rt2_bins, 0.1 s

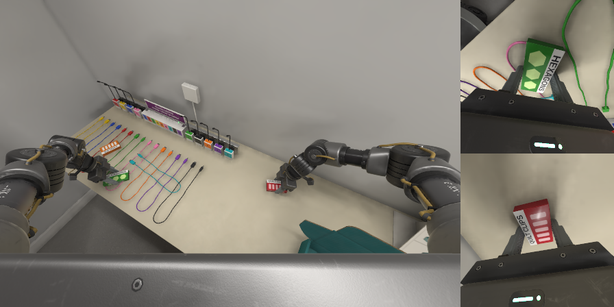R 472 -224 19, 3 26 -97, -99 10 0, 54. L 517 567 18, 8 -25 -97, 95 32 0, 55. Base. Head 0 55. Camera 122 0 786, 57 0 -82, 0 -100 0

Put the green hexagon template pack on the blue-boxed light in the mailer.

0 128 128 135 128 128 128 137 128 128 135 128 128 128 134 128 128 128 128 128
